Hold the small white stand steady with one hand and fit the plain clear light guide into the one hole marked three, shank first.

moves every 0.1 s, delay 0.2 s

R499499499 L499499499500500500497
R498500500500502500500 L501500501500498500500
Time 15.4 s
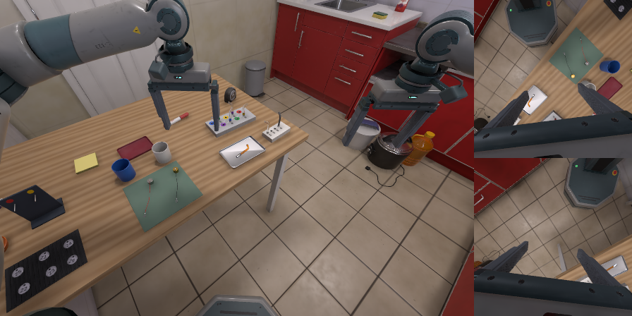C549 R594602349500600500400500504128e652546288 L469596360500600500400500504128e391542329

R496501503500504501500 L505502503499496499492
R493503507499510503500 L512506509498491497500
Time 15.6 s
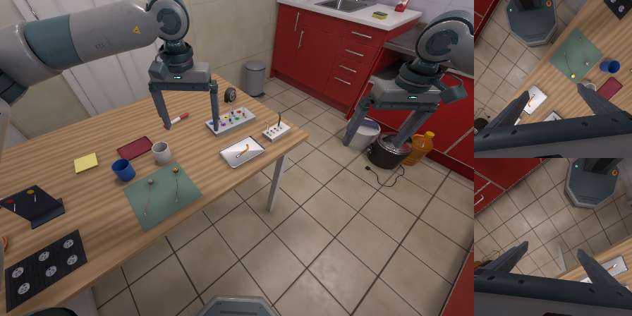C549 R594602349500600500400500504128e652546288 L469596360500600500400500504125e391542329

R489506513499516504500 L520510516496484496488
R484509519498524506500 L529515525494477494500
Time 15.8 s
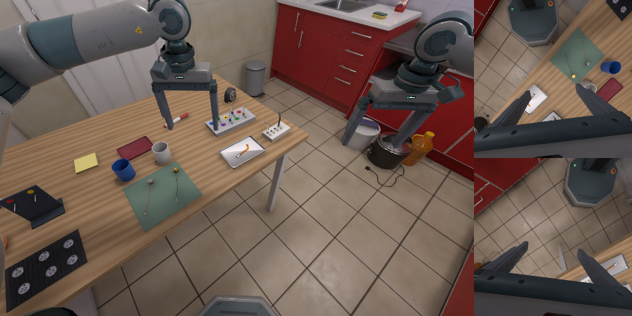C549 R594602350500600500400500506128e652546288 L470597360500600499400500502117e392543330

R479512524497530508500 L538520533492470492487
R476514528497535510500 L544523538491466491500
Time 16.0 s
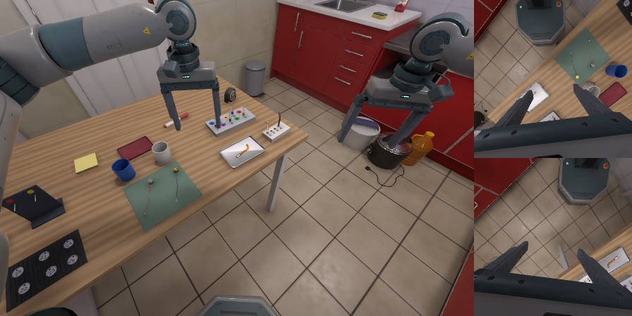C549 R591603353497600499402497518128e651547290 L474599364503600496401503490105e394544331

R475514531497538510500 L548524540491463490487
R474514532497539511500e487508517 L550524542491462490500
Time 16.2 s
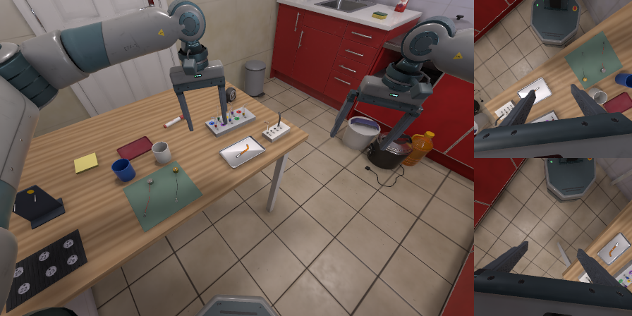C549 R588606357491600498407492537128e649548293 L481603370509599492404507471092e400547334

R474514533497539511500e487510517 L550524543492461490487
R474514533497539511500e487511516 L550524544492461490500
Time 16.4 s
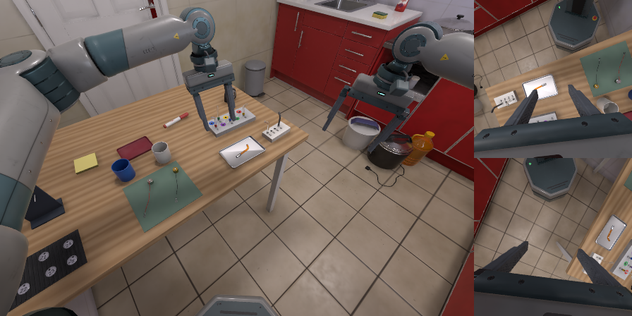C549 R583609363484599499419488558128e646550295 L490607377517598489414509450079e407551336

R474515533497539510500 L549523544492461490487
R474515534498539510500 L549524544491461489500
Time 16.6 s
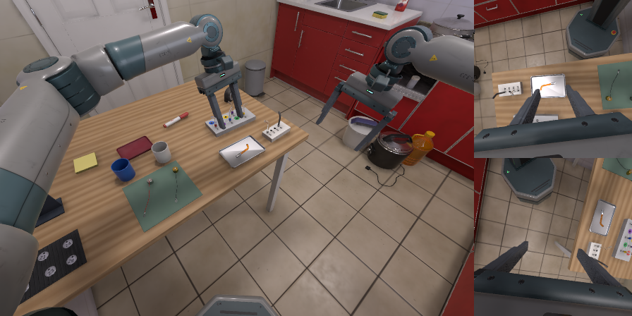C549 R579611369478597501436485576128e644551298 L499611385525596488428510431066e414554339

R475515534498539510500 L549523545492462489491
R475514535498539511500 L545522543492464490500
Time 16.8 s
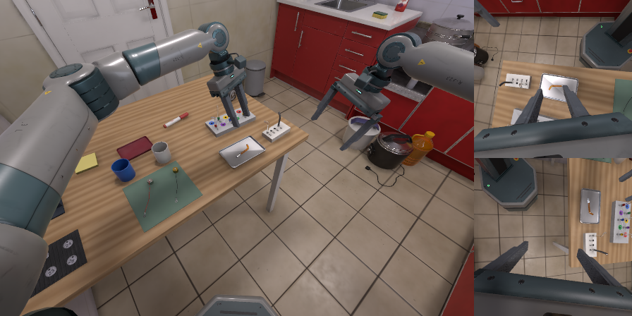C549 R574614375473596505457484589128e642553301 L508616393533594489447509415053e422558341

R476514535497539511500 L540519538493468492496
R476514535497539511500 L532515530495474493500
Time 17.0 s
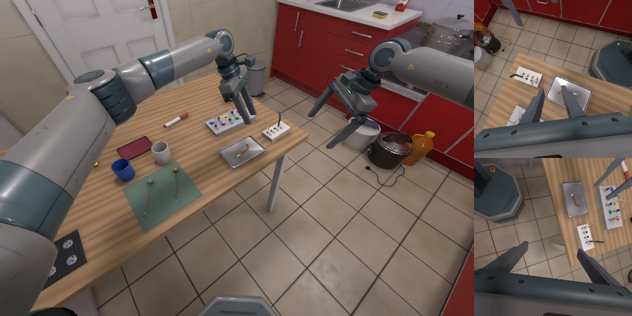C549 R570617381469594510481483597128e640555303 L516620401541591492468506405044e430562341

R476514535498539510500 L523510521497481495500
R476514534498539510500e484510514 L513506513499488497500
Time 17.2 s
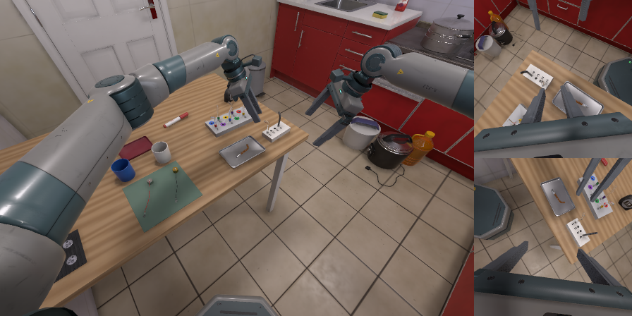C549 R566620387465592516505485599128e638558305 L523624408546589496487502401040e439564342

R476513534498539510500e482509515 L506502506500494498500
R478513532498536510500e480509517
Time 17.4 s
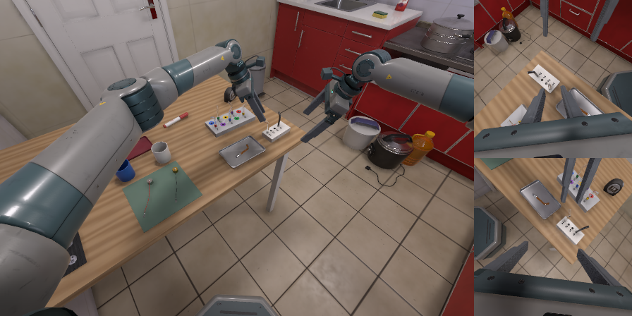C549 R561623393464591522530488595128e635560307 L527626411549587499498500400040e444566341

R482512528498532509500
R486509522499525507500
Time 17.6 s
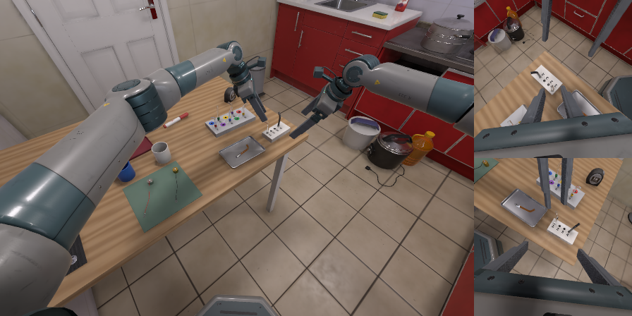C549 R558625400465589529552493585128e632561310 L528627413550587500501500400040e446567341

R490505515499518505500
R493502509500511503500
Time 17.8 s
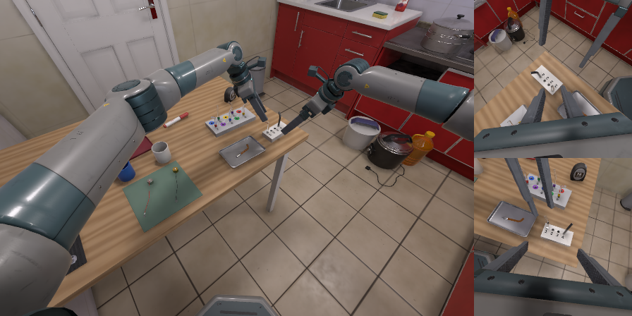C549 R555627404466588533564496576128e629562313 L528626413550587500501500400040e446567341

hold
R498500501
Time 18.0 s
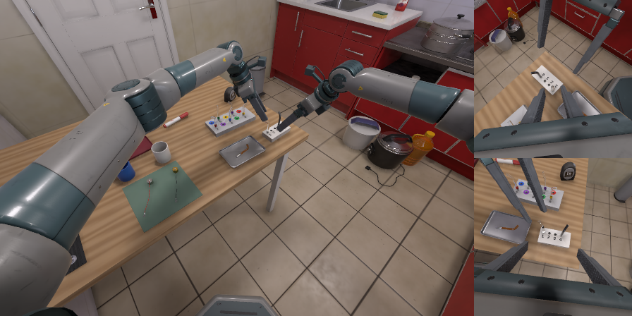C549 R553628407467587537575500566128e627563314 L529626413550587501501500400040e446567341

hold
hold
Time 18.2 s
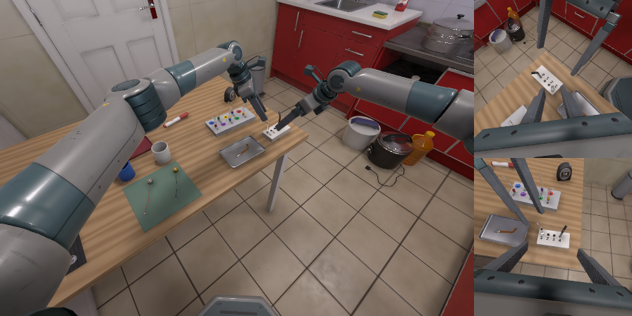C549 R553629408467587538577501564128e627564315 L528626413550587501501500400040e446567341

hold
hold
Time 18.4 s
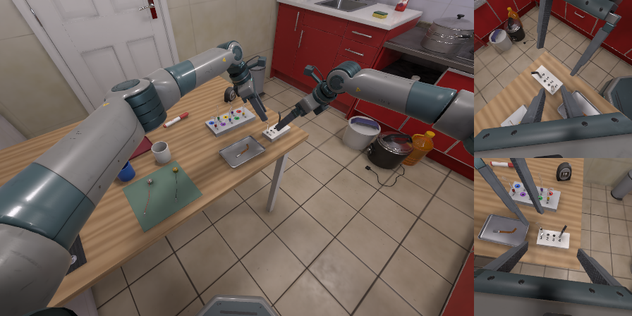C549 R553629408467586538577500564128e626564315 L528626413550587501501500400040e446567341

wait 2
R499498498 L499498498
R498497498 L498497497
R498497498
hold
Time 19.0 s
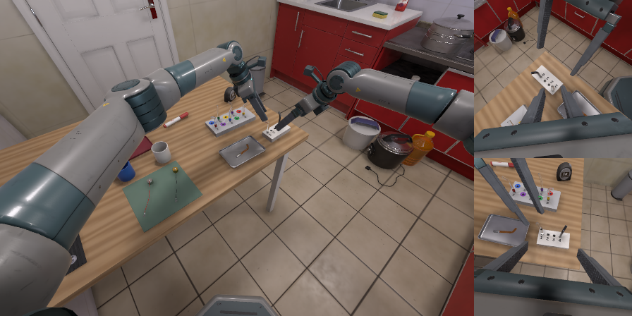C549 R553629408467586538577500564128e627564315 L528626413550587501501500400040e446567341

hold
hold
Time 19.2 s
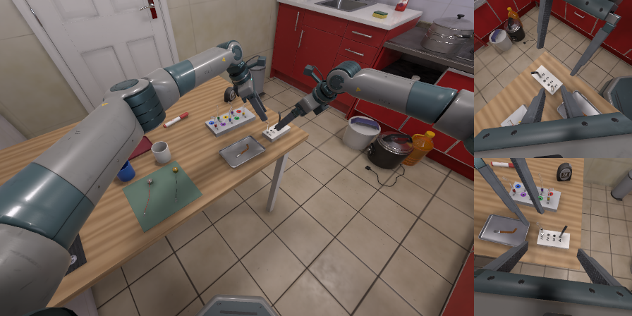C549 R552628408467586538577500564128e627564315 L528626412550587501501500400040e445566341

R498503500 L499501498500499500497
R497508501 L500503498
R495517504 L502509499500497500494
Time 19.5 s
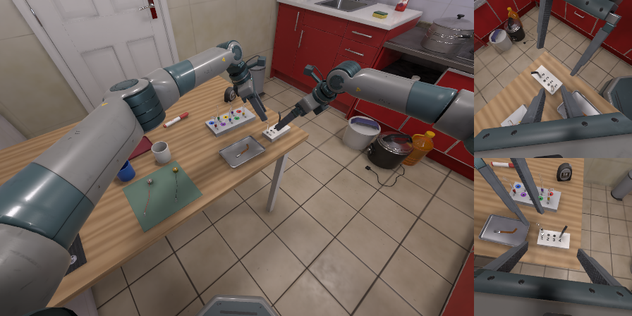C549 R552628408467586538577500564128e627564315 L528626412550587501501500400040e445566341

R493525507 L503514500500497500489
R492533509 L505519500500496500500
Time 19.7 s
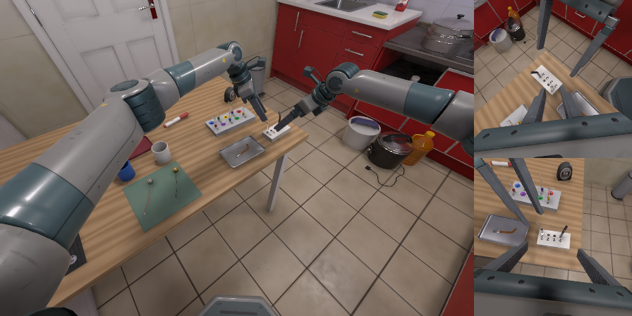C549 R552630409467586538577500564128e626564315 L528627412550587501502500400032e445567341

R492535510 L506521500500496500500
R491533510 L508521499
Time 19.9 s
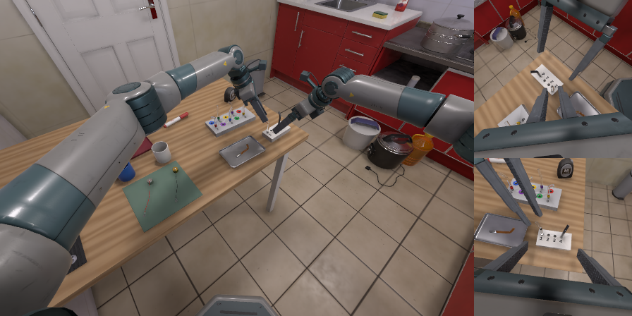C549 R551634410467587538576501564128e624567316 L529629413550587502504500400026e446568341

R492528509 L509519499501497500500
R492521507 L509517499
